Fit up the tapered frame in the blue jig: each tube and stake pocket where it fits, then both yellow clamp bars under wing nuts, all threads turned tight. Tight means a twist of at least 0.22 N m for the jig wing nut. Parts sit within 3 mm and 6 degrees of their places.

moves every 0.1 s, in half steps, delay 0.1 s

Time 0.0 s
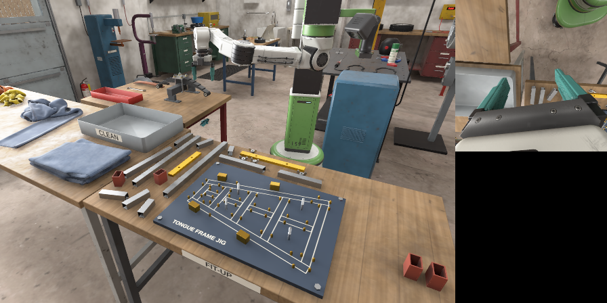C530 R469596624500600500597500476094e519549555

hold
R500494500
R500484500e500484500
R500468500e500468500
R500454500e500456500
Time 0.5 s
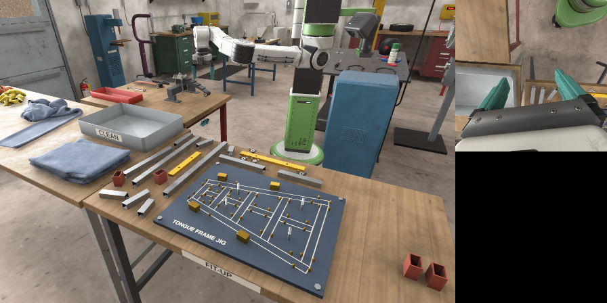C530 R469594624500600500597500476094e519548555

R502444501e499450502
R500444500e499450502
R499452502e500452500
R500456500e500454500
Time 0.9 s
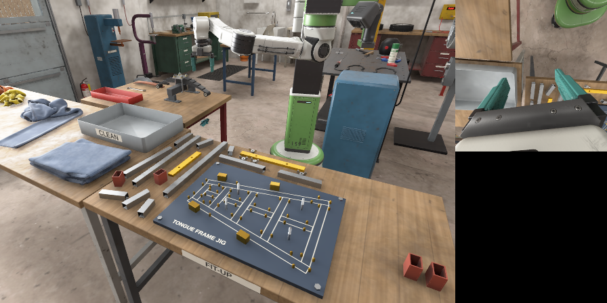C530 R469583624500600500597500476094e519538555

R502458501e500456500
R500458500e500458500
R500458500e500458500
R500458500e500460500
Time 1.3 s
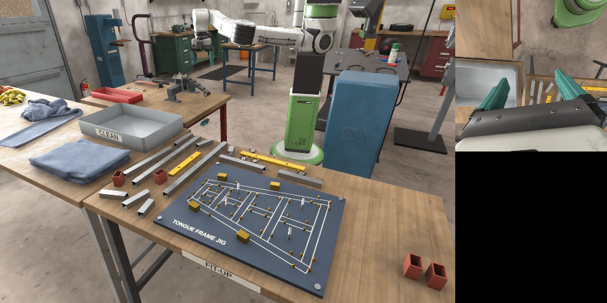C530 R469574624500600500597500476094e519529555

R500468500e501464498
R500484500e498480499
Re498492501
hold
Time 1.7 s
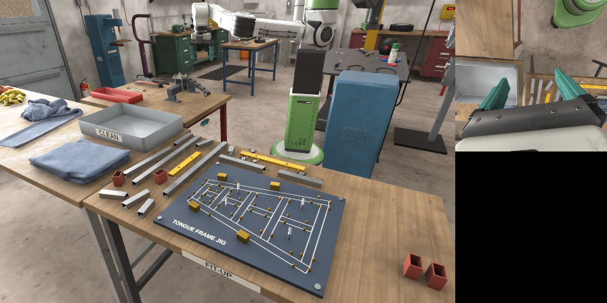C530 R469569624500600500597500476094e519522555

hold
hold
hold
hold
B504502498
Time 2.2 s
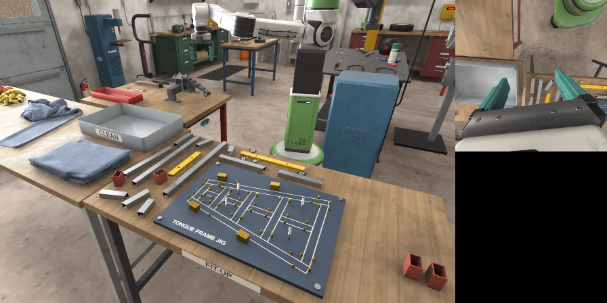C530 R469569624500600500597500476094e519521555

B510504495
B516506491
B520509489
B525511486
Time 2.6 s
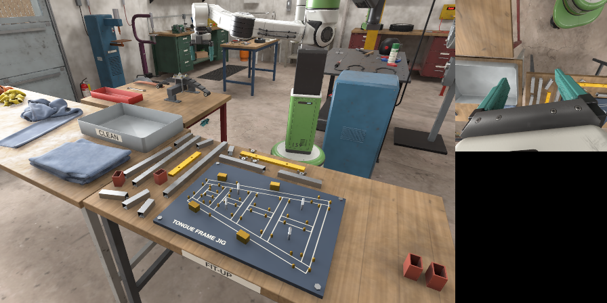C530 R468569622500600500597500474094e518521553

B530512484
B534514482
B537515480
B539516478
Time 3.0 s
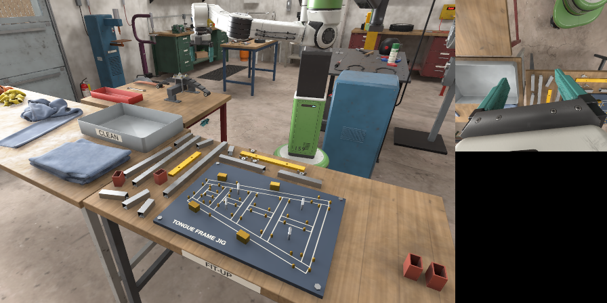C530 R469569615500600500595500469094e515521544

B541517478
B542517477
B542517477
B542517477
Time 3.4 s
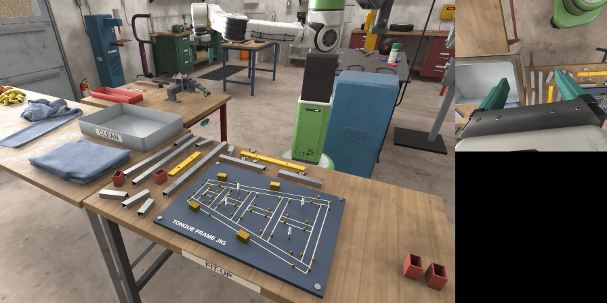C530 R469569607500600500593500462094e510521533

B541517478
B538516479
B535514481
B532513483
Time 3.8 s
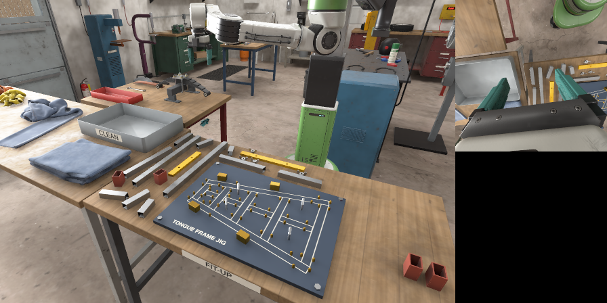C530 R468569600500600500590500457094e504521523

B528512485
B523510488
B518507490
B513505493
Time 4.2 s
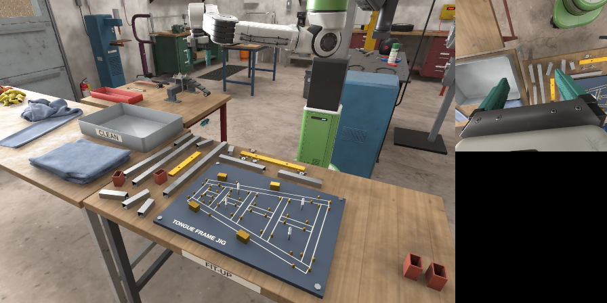C530 R467569594500600500588500453094e500521515

B507503496
hold
hold
hold
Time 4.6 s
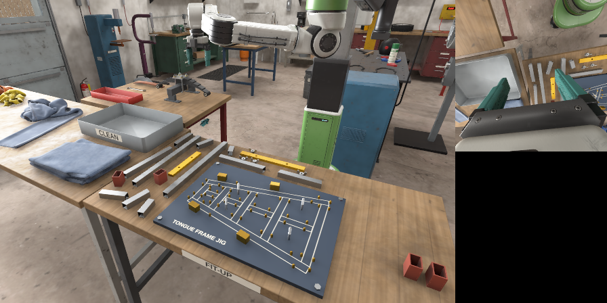C530 R467569593500600500588500452094e498521513

hold
R501506490500500500460
R498514477500500500460
R497526453500500500460
R496538434
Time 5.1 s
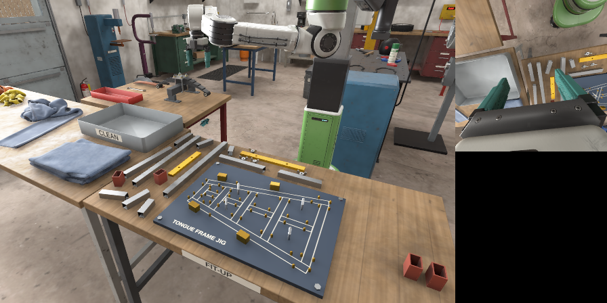C530 R466570590500600500588500452094e498522511

R495548417500500500460
R495552409500500500464
R496554405
R494554405
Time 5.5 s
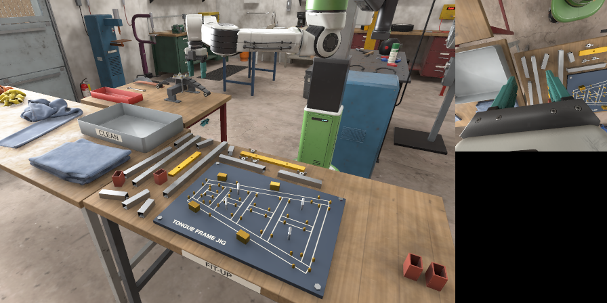C530 R465581572500600500588500452056e500527496

R494554405
R494554405
R496554407e533540428
R496554407e537540431
